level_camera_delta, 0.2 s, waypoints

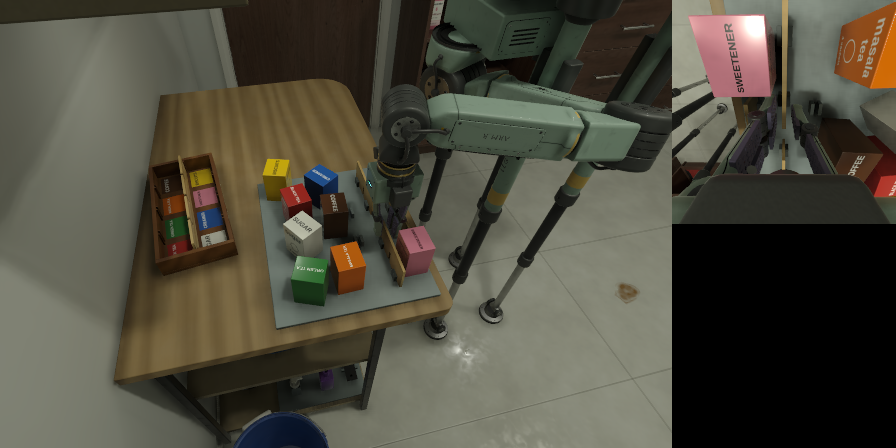R 101 546 474, 0 100 0, -97 0 -23, 19. Base. Camera 1410, 0 75 66, 100 -1 0

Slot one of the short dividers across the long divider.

R500500500500500500481 B500500500
